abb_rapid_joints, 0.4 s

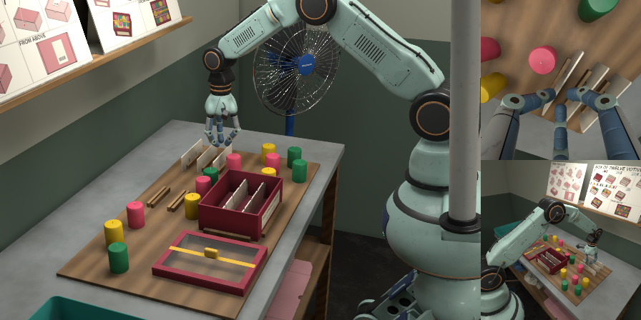R joints 11 41 79 2 53 -12, 562 -117 97, -1 0 -100, 100 -1 -1, 17, tips 0 -17 146, 15 8 146, -14 8 146. Torso joints 270. Base. Camera -13 1304 776, 31 -85 -44, -94 -34 0
MoveAbsJ [11.4,41.1,78.8,2.2,52.7,-12.3], vmax, fine, tool0;
g_MoveTo 17.3;
Set_thumb [0.0,-16.7,146.0];
Set_index [14.8,8.4,146.4];
Set_middle [-14.2,8.0,146.1];
Set_torso [269.5];
Set_base [0.0,0.0,0.0];

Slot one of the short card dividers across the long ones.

MoveAbsJ [11.5,42.9,78.6,2.3,51.1,-12.4], vmax, fine, tool0;
g_MoveTo 18.0;
Set_thumb [0.0,-17.5,146.0];
Set_index [14.9,8.4,146.3];
Set_middle [-13.8,7.7,146.1];
